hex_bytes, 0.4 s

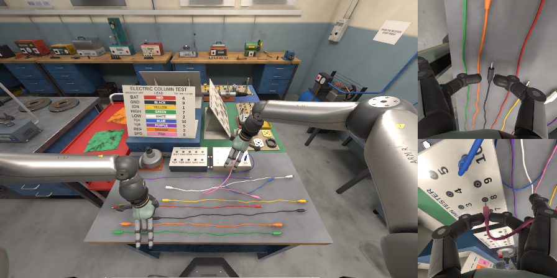R 126 587 475, -28 96 3, -26 -4 -97, 5, tips 0 -14 129, 23 78 145, 0 9 132, -23 78 145. L -244 663 192, 2 99 -11, -6 11 99, 18, tips 0 19 129, 23 -100 131, 0 -17 130, -23 -100 131. Base. Head 0 44. Camera 691, 0 70 72, 100 0 0

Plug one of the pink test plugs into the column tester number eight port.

8107FC7FA800800800FFF8008008008008008008008008008008008007EC7FF7FD800800800DB7800800800800800800800800800800800800800800800800800
